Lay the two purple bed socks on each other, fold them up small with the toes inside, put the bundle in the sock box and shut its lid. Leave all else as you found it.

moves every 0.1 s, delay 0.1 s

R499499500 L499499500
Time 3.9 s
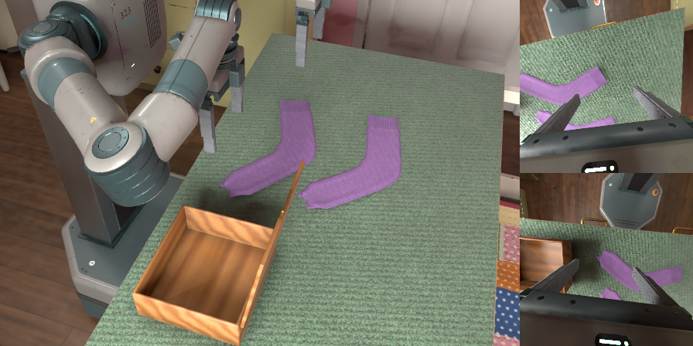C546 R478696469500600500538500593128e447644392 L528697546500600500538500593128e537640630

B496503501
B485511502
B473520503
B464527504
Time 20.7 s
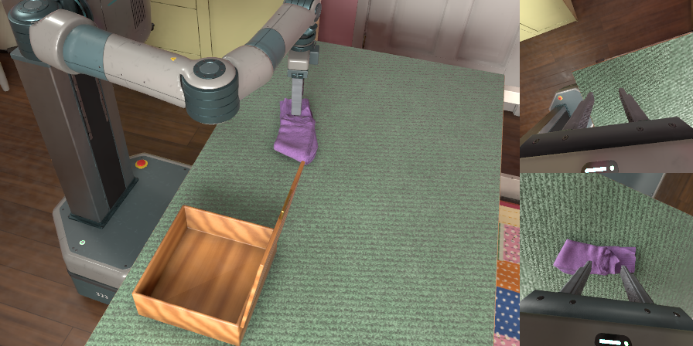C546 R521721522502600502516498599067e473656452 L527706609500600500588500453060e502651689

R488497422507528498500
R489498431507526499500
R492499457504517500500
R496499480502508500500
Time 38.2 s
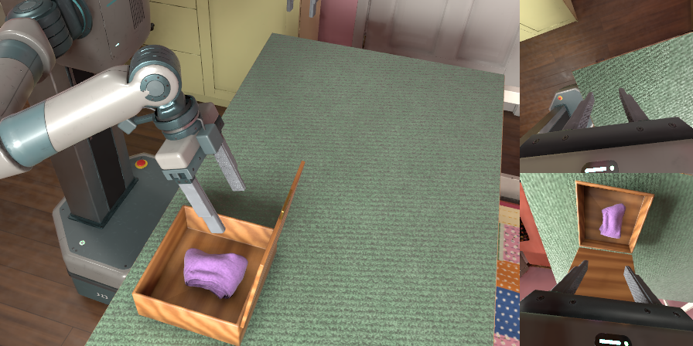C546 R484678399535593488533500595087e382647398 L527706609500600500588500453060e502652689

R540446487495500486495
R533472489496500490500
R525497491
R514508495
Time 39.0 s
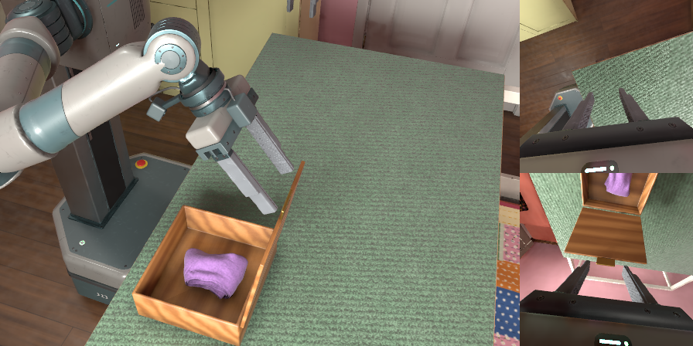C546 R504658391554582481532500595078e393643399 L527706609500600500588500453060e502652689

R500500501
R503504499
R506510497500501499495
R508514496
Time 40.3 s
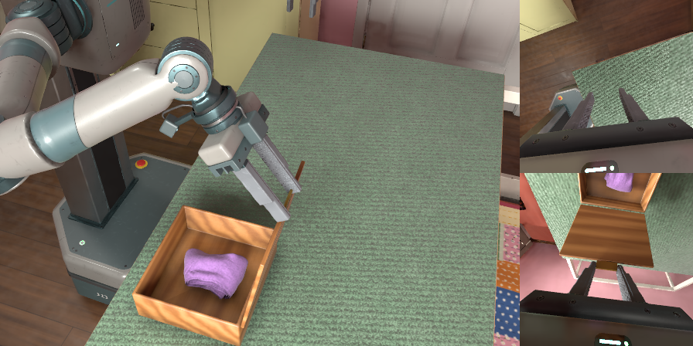C546 R508665389554582481533500594050e394646399 L527706609500600500588500453060e502652689

R452499518e463500497
R438503523501500503500
R431510525
R431518525501499504500
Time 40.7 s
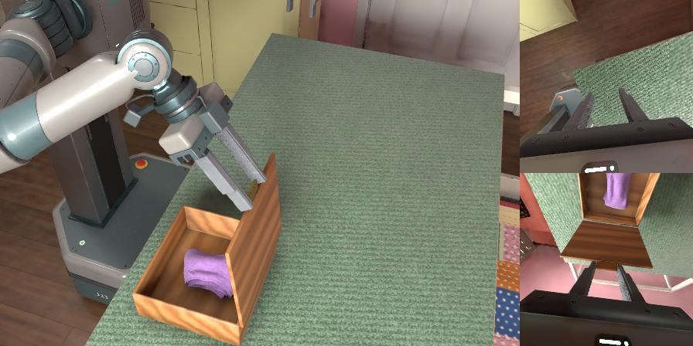C546 R491664395554582481534500594050e382646398 L527706609500600500588500453060e502652689

R434527525
R437534524501499504500
R441542523
R446548520500500504500
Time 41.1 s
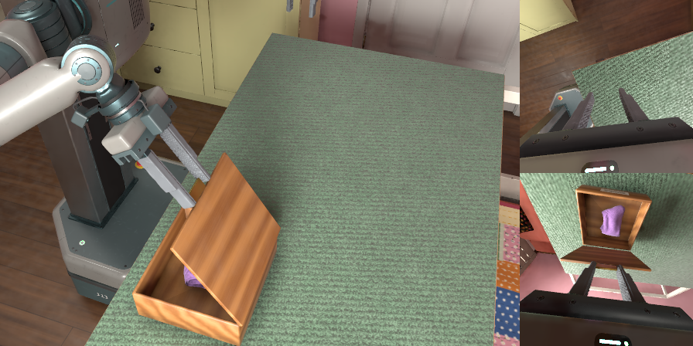C546 R470672403553583482534499594050e359651400 L527706609500600500588500453060e502652689

R452554518501500503500
R458558516501500503500
R465562513501500503500
R471563511501500503500e468504514
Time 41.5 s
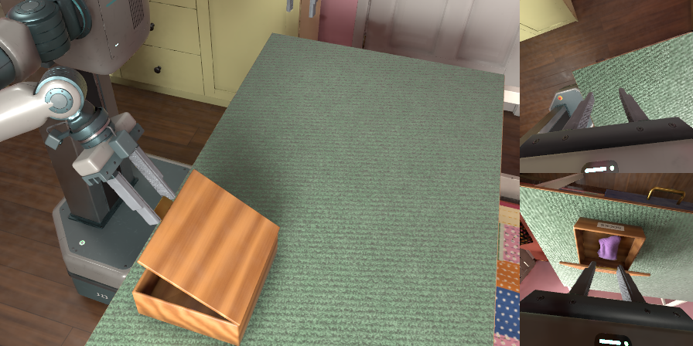C546 R451694410550585482534500594050e338655406 L527706609500600500588500453060e502652689

R479558508e479504510
R486550506501500502500e489503505
R491539504e497501502
R494529503
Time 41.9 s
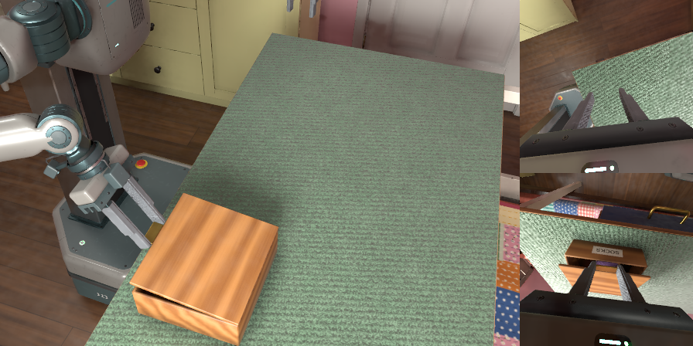C546 R445714412549585483534500594050e328656411 L527706609500600500588500453060e502652689

R497517502501500502500
hold
hold
hold
R498503500500500502526
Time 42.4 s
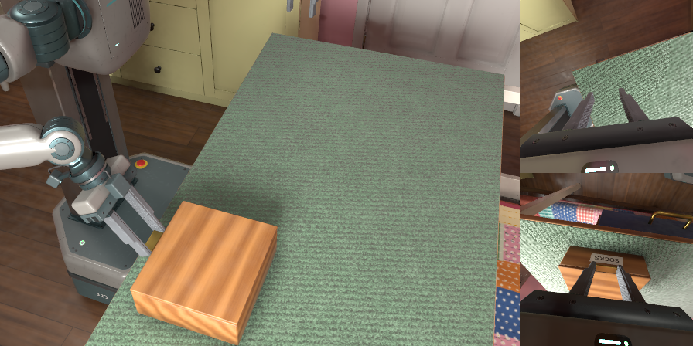C546 R444720412548586483534500594050e327656411 L527706609500600500588500453060e502652689

hold
hold
hold
R496490502
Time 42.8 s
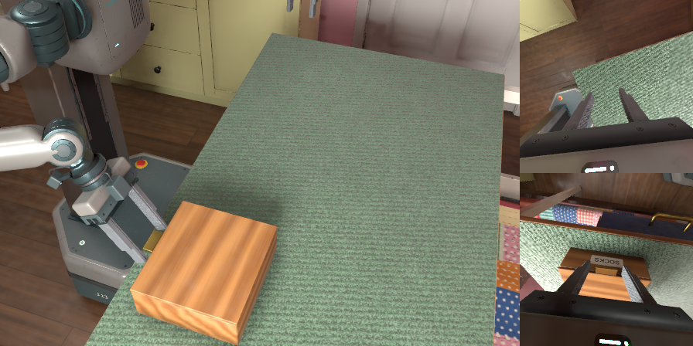C546 R444721412547587483534500594076e328656411 L527706609500600500588500453060e502652689

R489477505
R483460506501500503500
R480446507503500508500
R481440507505500513500
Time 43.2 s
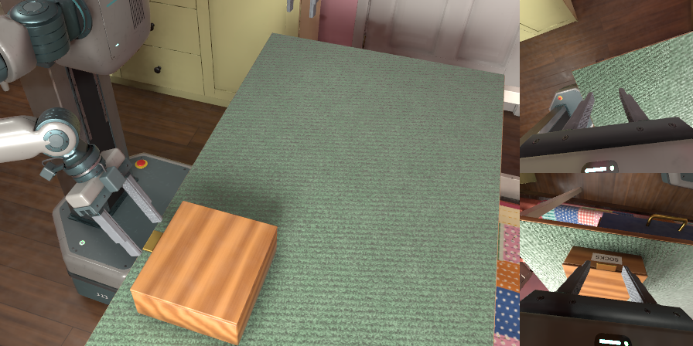C546 R441714413546587483534500594076e325656412 L527706609500600500588500453060e502652689

R483441508506500515500
R487454506505499513500
R492473504
hold
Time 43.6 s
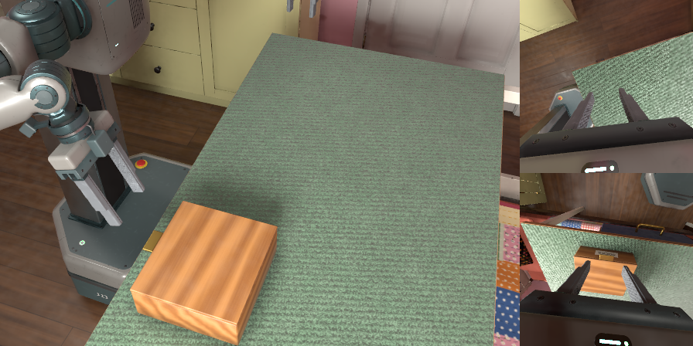C546 R435694416532594489534500594076e333654408 L527706609500600500588500453060e502652689

hold
hold
hold
hold
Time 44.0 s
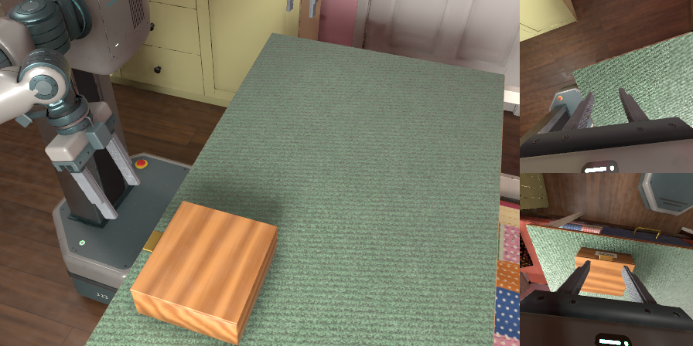C546 R434691416530595490533500594076e335654407 L527706609500600500588500453060e502652689

hold
R500500500
hold
hold
hold
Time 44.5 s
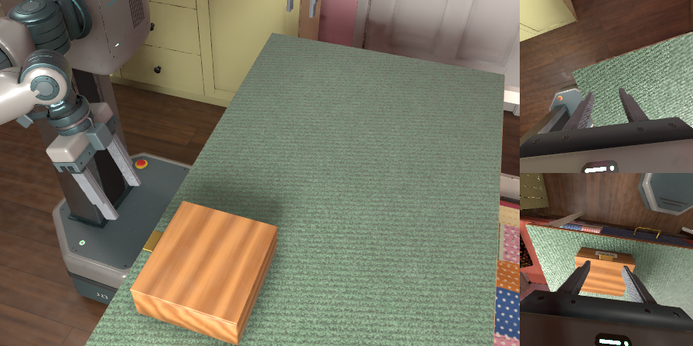C546 R434692416529595490533500594076e335654407 L527706609500600500588500453060e502652689

hold
hold
hold
hold
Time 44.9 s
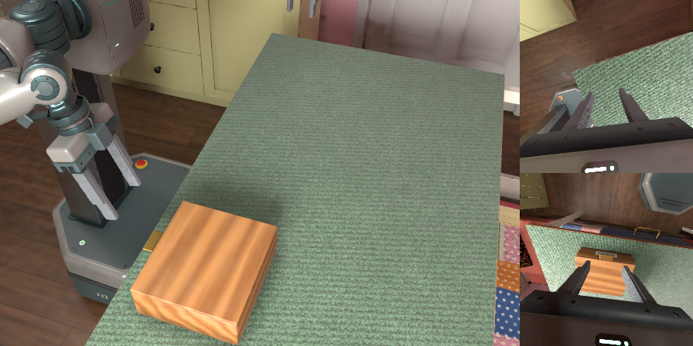C546 R434692416529595490533500594076e335654407 L527706609500600500588500453060e502652689

hold
hold
hold
hold
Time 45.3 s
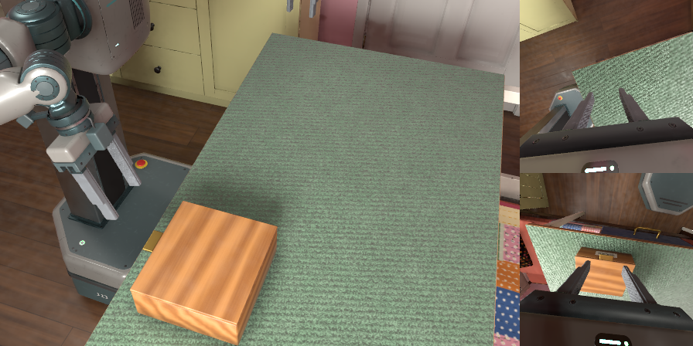C546 R434692416529595490533500594076e335654407 L527706609500600500588500453060e502652689

done
